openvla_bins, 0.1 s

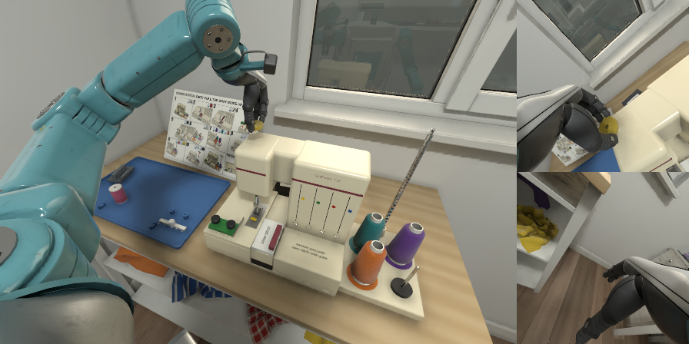R 441 615 285, 0 80 60, 68 -44 59, 96, tips 15 -12 123, 21 106 124, 4 106 125. L -7 -116 499, 4 78 62, -33 60 -73, 32, tips 15 -22 124, 24 -68 125, 6 -69 125. Base. Head 43 37. Camera 1341, 0 -80 -60

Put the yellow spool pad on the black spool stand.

128 128 128 128 128 128 255 128 128 128 128 128 128 128 128 128 144 132 118 128 136 134 44 128 128 128 128 128 128 128 128 128 128 128 128 128 128
